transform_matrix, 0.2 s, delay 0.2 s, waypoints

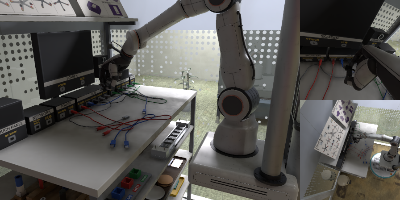R 678 -89 103, 14 27 -95, 87 -49 -1, 5, tips 25 49 154, 25 86 156, 9 64 89, -15 61 79, -31 60 72. Base. Camera 2 884 415, 39 -87 -30, -91 -41 -1
matrix: 0.468 0.873 0.136 0.678 0.831 -0.488 0.266 -0.089 0.299 -0.011 -0.954 0.103; gripper: 0.005; thumb: 0.025 0.049 0.154; index: 0.025 0.086 0.156; middle: 0.009 0.064 0.089; ring: -0.015 0.061 0.079; little: -0.031 0.060 0.072
base: 0.000 0.000 0.000

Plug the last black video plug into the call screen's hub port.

matrix: 0.671 0.710 0.213 0.693 0.675 -0.704 0.223 -0.082 0.308 -0.005 -0.951 0.112; gripper: 0.000; thumb: 0.027 0.061 0.149; index: 0.027 0.074 0.150; ring: -0.015 0.061 0.080; little: -0.030 0.059 0.073
base: 0.001 0.000 0.001
